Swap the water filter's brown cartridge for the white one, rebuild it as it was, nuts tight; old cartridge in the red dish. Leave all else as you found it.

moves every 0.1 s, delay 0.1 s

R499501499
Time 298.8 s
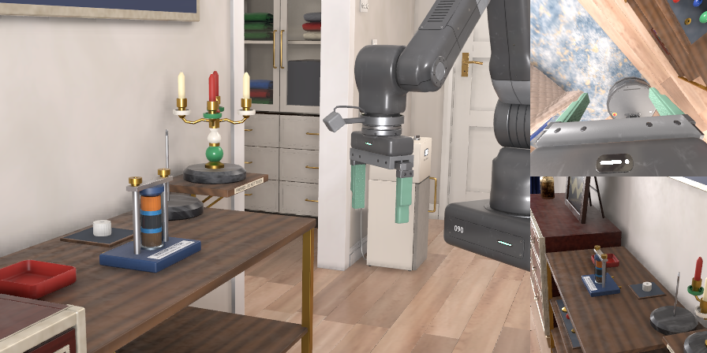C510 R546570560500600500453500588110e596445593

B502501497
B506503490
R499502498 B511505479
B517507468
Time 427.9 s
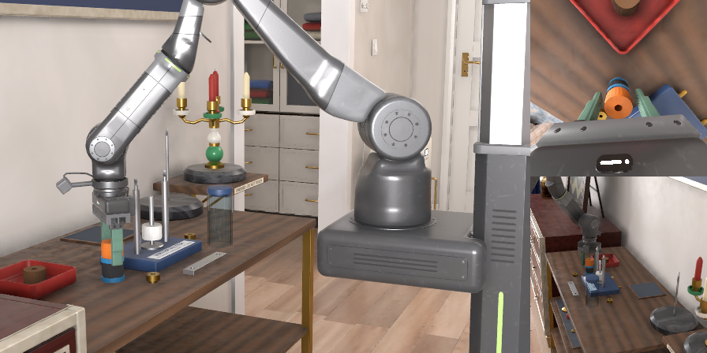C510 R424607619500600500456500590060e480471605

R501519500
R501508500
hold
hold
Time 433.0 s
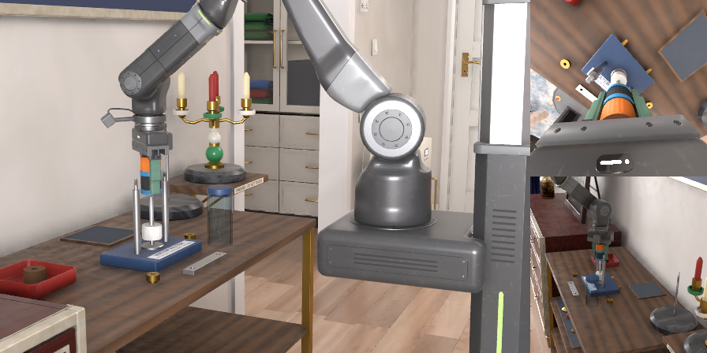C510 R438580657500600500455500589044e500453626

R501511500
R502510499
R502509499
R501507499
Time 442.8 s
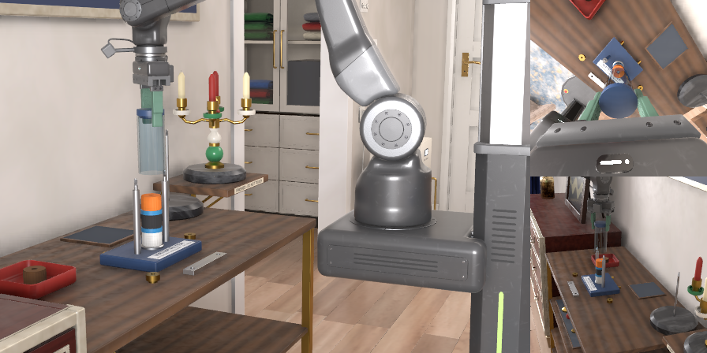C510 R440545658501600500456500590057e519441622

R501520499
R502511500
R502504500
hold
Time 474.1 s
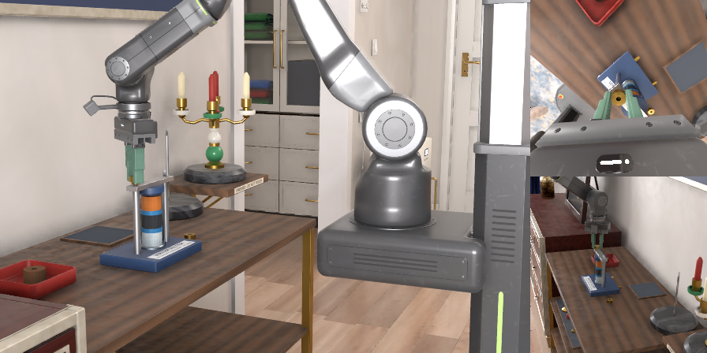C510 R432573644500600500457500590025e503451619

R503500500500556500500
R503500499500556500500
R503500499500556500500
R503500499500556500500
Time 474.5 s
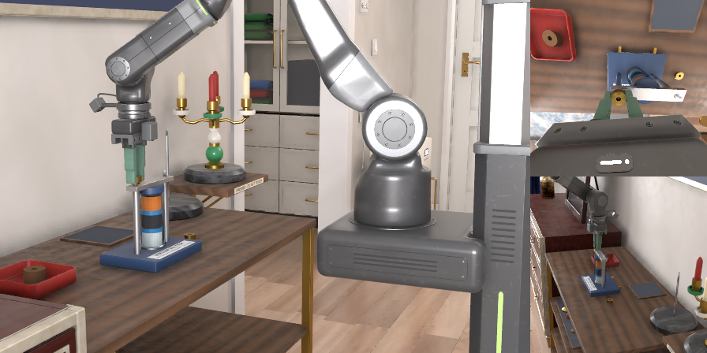C510 R432573644500600500529500596025e503451619

R503500499500556500500
R503500499500556500500
R502500499500556500500
R502500499500557500500
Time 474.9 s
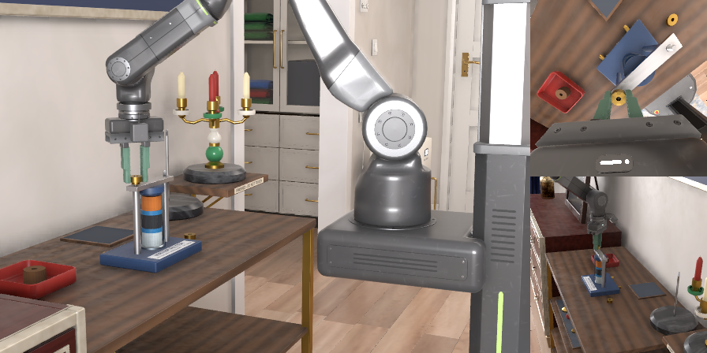C510 R432573644499600500590500543025e503450619

R502500499500557500500
R502500499500556500500
R502500499500556500500
R502500499500556500500
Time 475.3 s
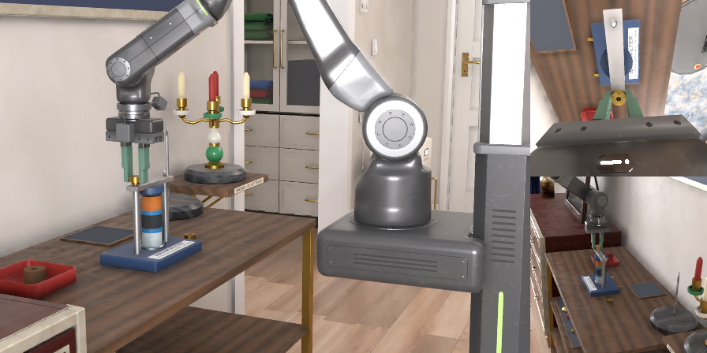C510 R433573644500600500588500452025e503451619

R502500499500556500500
R501500499500552500500
R501500499500533500500
hold
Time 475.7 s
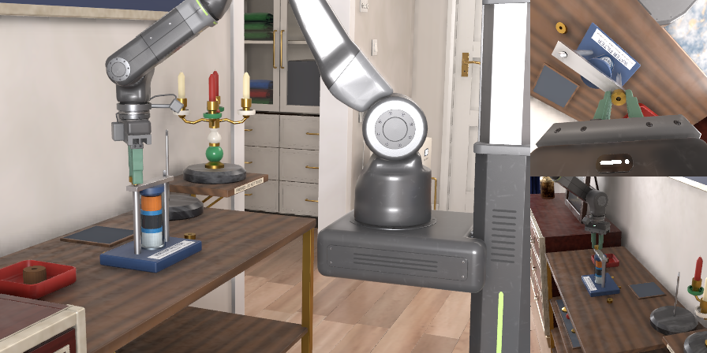C510 R433573644500600500526500403025e502451619

R501500499500502500500
hold
hold
R501500499500500500510
R501500499500500500509
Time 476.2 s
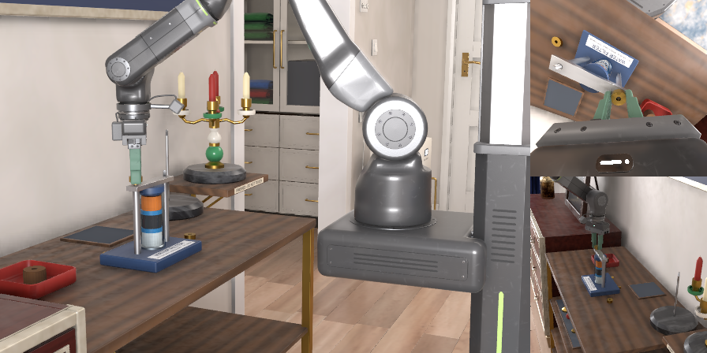C510 R433573644500600500515500401025e502451619

hold
hold
R502500500500496500500
R502501500500477500500
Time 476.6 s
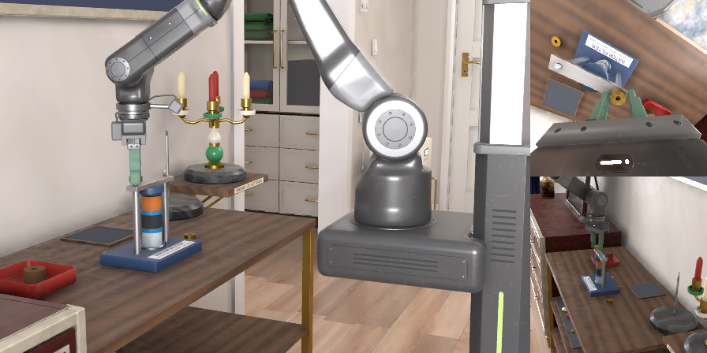C510 R433573644500600500515500401034e502451619

R501501500500456500500
R501500500500446500500
R501500500500444500500
R502500500500444500500
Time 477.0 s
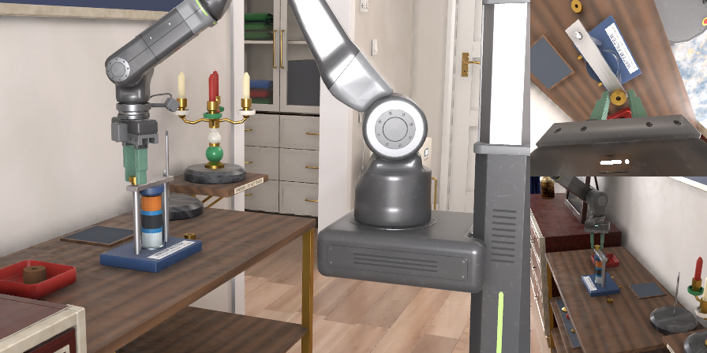C510 R433573644500600501571500430034e502451619

R502500499499444500500
R501500499499444500500
R501500500500444500500
R501501500500444500500
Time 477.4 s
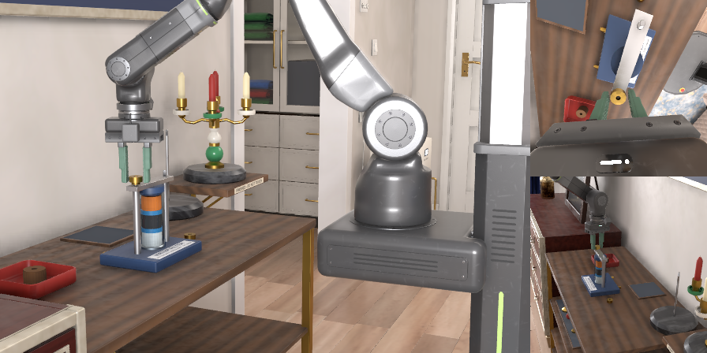C510 R433573644500600500600500506034e502451619

R502500500500444500500
R502500500500444500500
R501500499500444500500
R501501499500444500500
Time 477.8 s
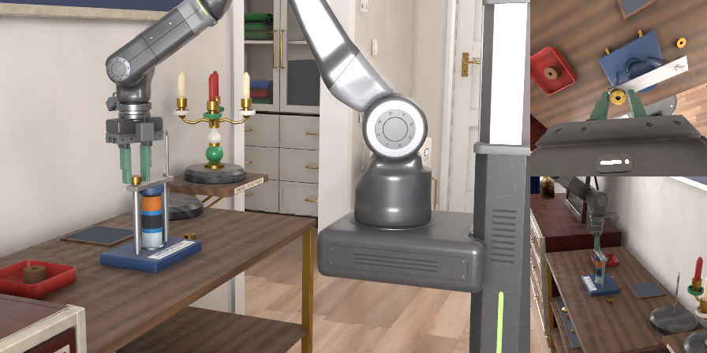C510 R433573644500600500563500578034e503451619

R501501500500444500500
R502500500500444500500
R501500500500444500500
R501500499500444500500
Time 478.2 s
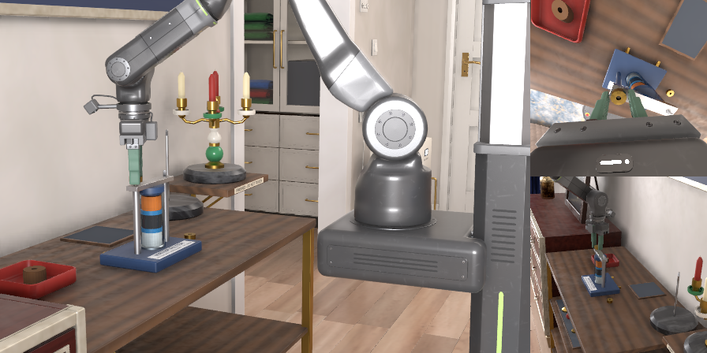C510 R433573644500600500485500599034e502451619

R501500499500444500500
R502500500500443500500
R502500500500443500500
R501500500500444500500
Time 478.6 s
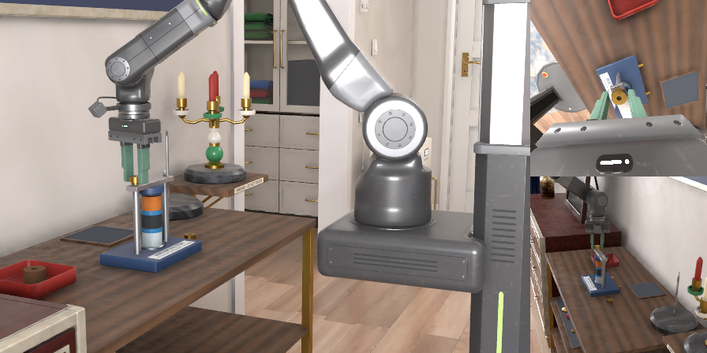C510 R433573644500600500416500554034e502451619

R501500500500444500500
R501501500500444500500
R502501499500444500500
R502500499500444500500
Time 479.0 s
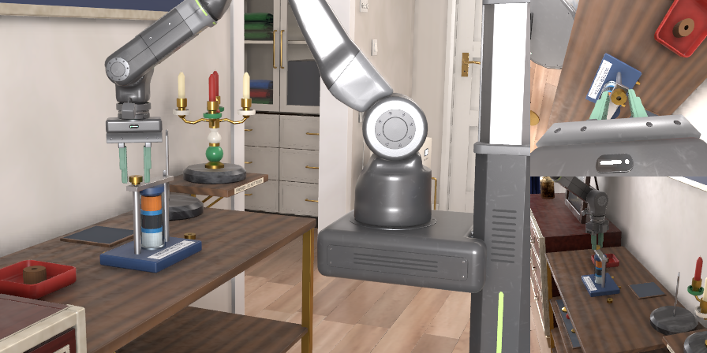C510 R433573644501600500403501474034e502451619

R501500500500448500500
R501500500500467500500
hold
hold
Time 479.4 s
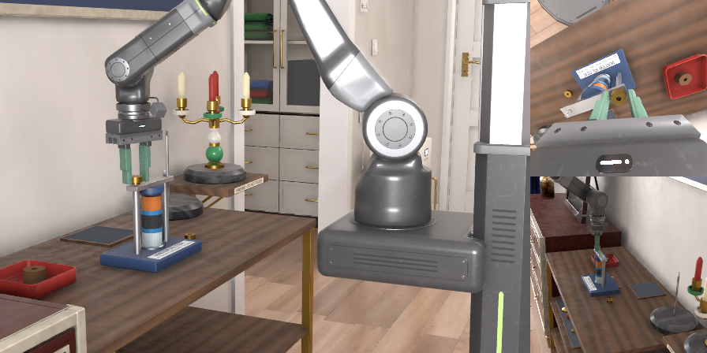C510 R433573644501600501435501424034e502451619

hold
R501500500500500500466
hold
hold
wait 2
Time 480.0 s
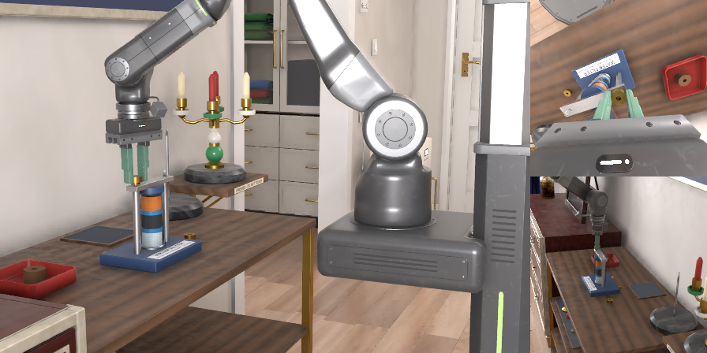C510 R433573644501600501435501424025e502451619

hold
R502501500500512501500
R502501500500534501500
R502501500500551500500
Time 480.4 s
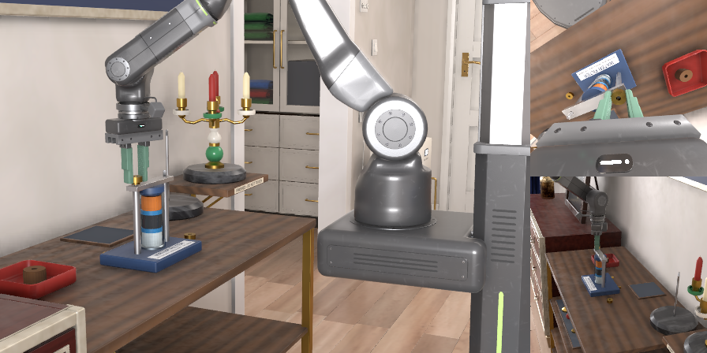C510 R433573644500600500426500433025e502451619

R502501500500556500500
R502501500500556500500
R502501500500556500500
R502501500500556500500
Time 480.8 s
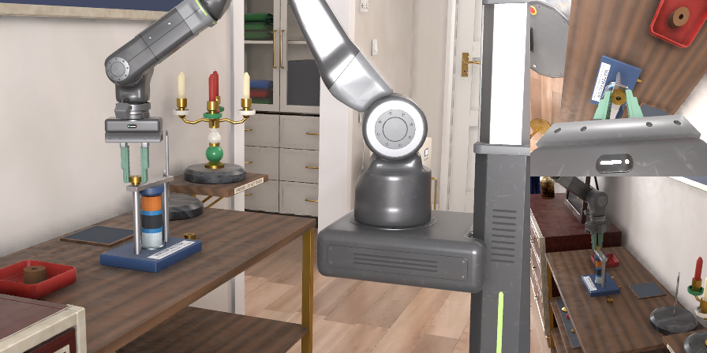C510 R432573644500600500400500499025e502451619

R502501500500556500500
R502501500500557500500
R502501500500557500500
R502501500500556500500
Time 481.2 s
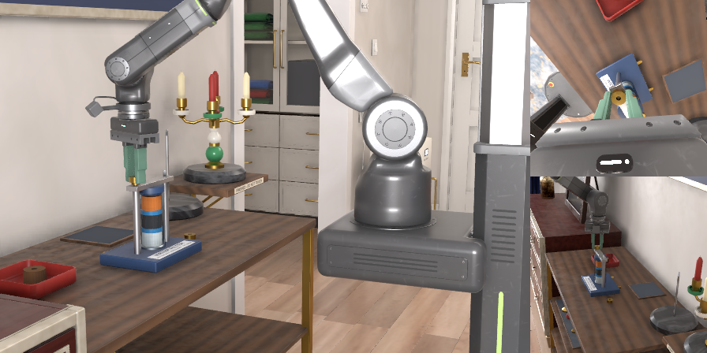C510 R432573644500600500440501580025e502451619

R502501499500556500500
R502501499500556500500
R502501499500556500500
R502501500500556500500
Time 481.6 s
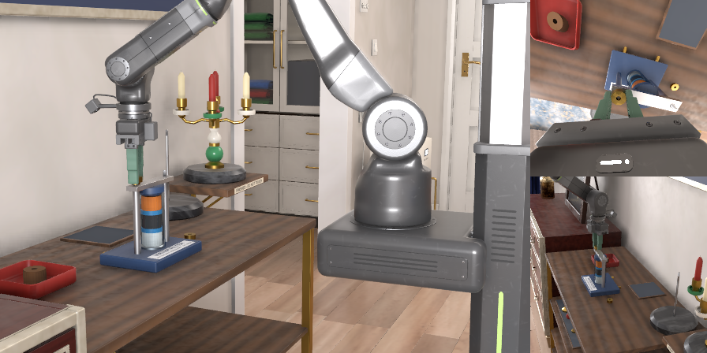C510 R432573644500600499519501598025e502451619

R502501500500556500500
R502501500500557500500
R502501499500557500500
R502501499500556499500
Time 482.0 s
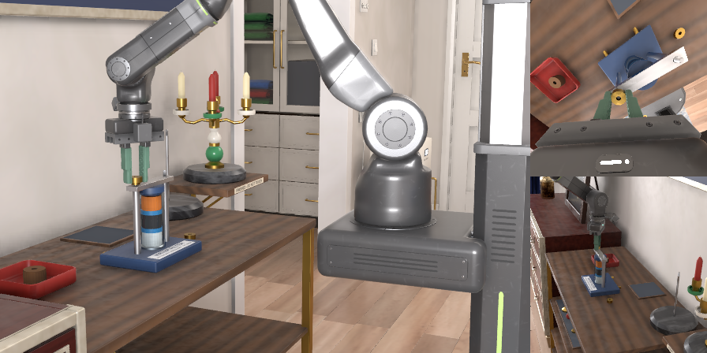C510 R432573644499600500586501552025e503451619

R502501499500556499500
R502501499500556500500
R502501499500556500500
R502501499500556500500
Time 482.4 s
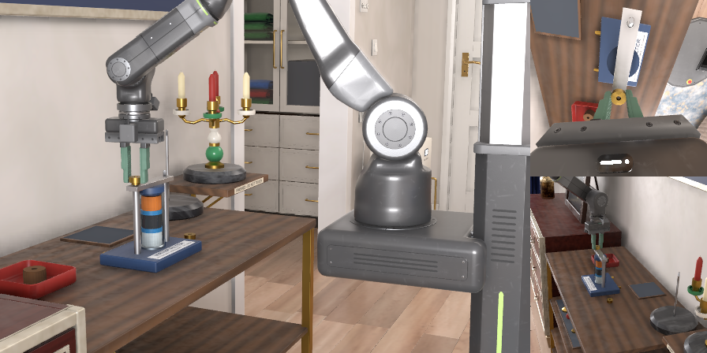C510 R432573644499600500596501471025e503451619

R502501499500556500500
R502501499500556500500
R502501499500556500500
R502501499500544500500
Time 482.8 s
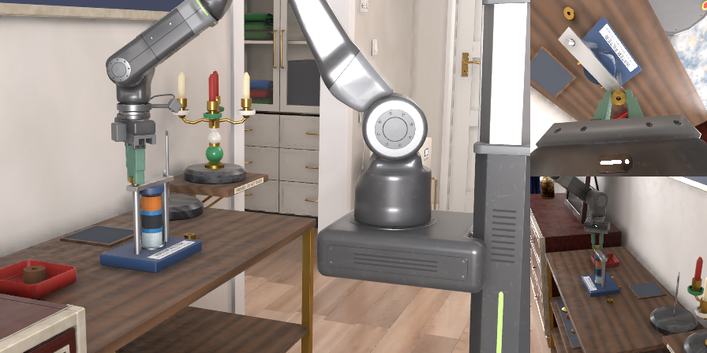C510 R433573644500600500553501415025e503451619

R502501499500522500500
hold
hold
R502501500500500500500
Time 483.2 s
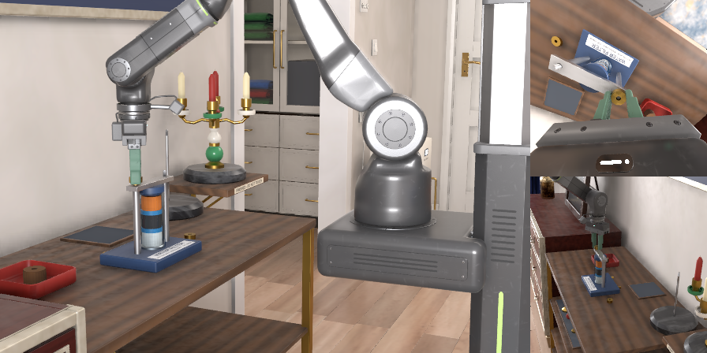C510 R433573644500600501515501401025e502451619

hold
hold
hold
R502501500500499500510
R502501500500499500509
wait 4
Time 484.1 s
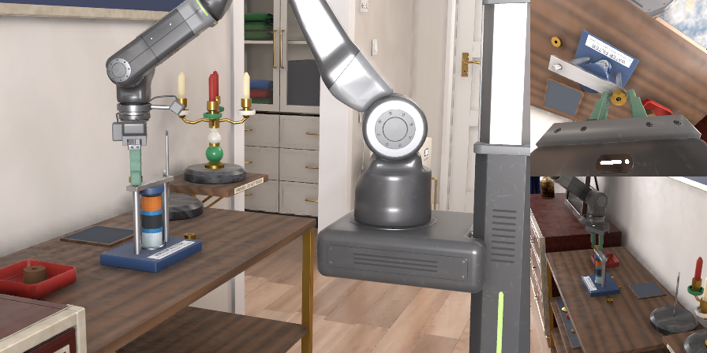C510 R433573644500600500514500401034e502451619

R501500499500498500500
R501500499500481500500
R501500499500459500500
R501500500500447500500
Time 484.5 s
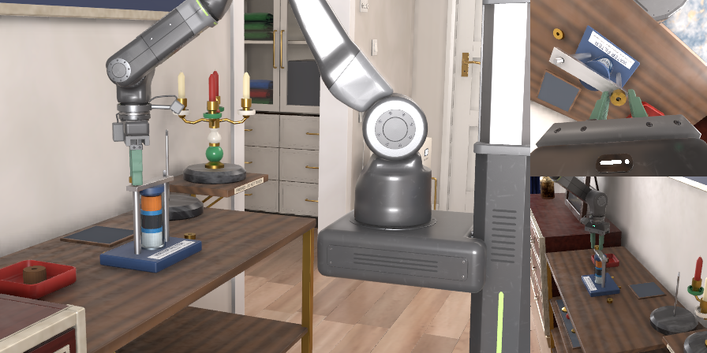C510 R433573644500600500534500406034e502451619

R501500500500444500500
R501500500500444500500
R501500499500444500500
R501500499500444500500
